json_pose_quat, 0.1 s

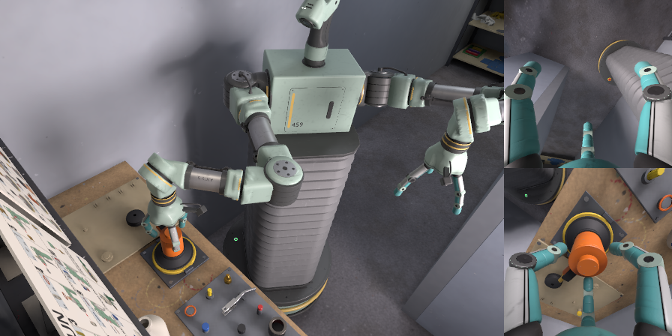R 376 -435 107, 0 0 -100, 75 -66 0, 71, tips 0 -44 147, 38 22 147, -37 22 147. L 404 240 261, 0 0 -100, 0 -100 0, 142, tips 0 82 147, 71 -41 147, -71 -41 147. Base. Camera 974 -329 929, -71 13 -69, 12 99 5
{"right": {"position": [0.376, -0.435, 0.107], "rotation": [0.002, 0.912, 0.410, -0.001], "gripper": 0.071, "thumb": [0.000, -0.044, 0.147], "index": [0.038, 0.022, 0.147], "middle": [-0.037, 0.022, 0.147]}, "left": {"position": [0.404, 0.240, 0.261], "rotation": [0.000, -1.000, -0.001, 0.001], "gripper": 0.142, "thumb": [0.000, 0.082, 0.147], "index": [0.071, -0.041, 0.147], "middle": [-0.071, -0.041, 0.147]}, "base": [0.000, 0.000, 0.000]}

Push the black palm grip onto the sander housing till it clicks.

{"right": {"position": [0.375, -0.436, 0.118], "gripper": 0.072, "index": [0.039, 0.022, 0.147], "middle": [-0.039, 0.023, 0.147]}, "left": {"rotation": [0.000, -1.000, -0.001, 0.000]}}
